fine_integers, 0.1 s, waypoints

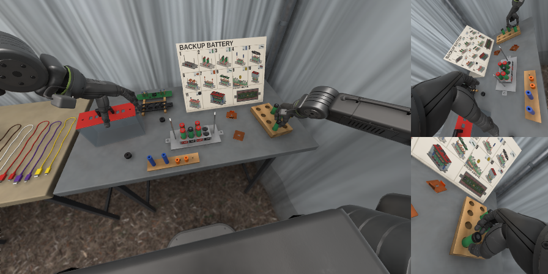R 469 -394 76, 0 0 -100, 97 -26 0, 28, tips 13 19 104, 20 59 105, 5 59 105, -8 34 55, -18 33 50. L 462 159 227, 0 0 -100, -71 70 0, 81, tips 13 10 103, 18 -89 104, 3 -90 105, -11 -90 102, -24 -88 86. Base. Camera 126 -15 507, 60 -12 -80, -19 -98 0
46940,-39434,7591,-24885,-19137,0,2768,1299,1903,10419,2015,5913,10504,482,5949,10507,-839,3352,5541,-1830,3274,5034,46195,15894,22740,-12080,28992,-33,8060,1264,1035,10330,1774,-8905,10425,335,-8955,10524,-1054,-9011,10210,-2366,-8788,8574,0,0,0

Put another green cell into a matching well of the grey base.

46940,-39414,7489,-24892,-19132,-17,2775,1314,1957,10422,2014,5816,10503,479,5906,10503,-842,3344,5535,-1814,3275,5046,46192,15994,22716,-12142,28945,-64,8060,1264,1035,10330,1774,-8905,10425,335,-8955,10524,-1054,-9011,10210,-2366,-8788,8574,42,9,0
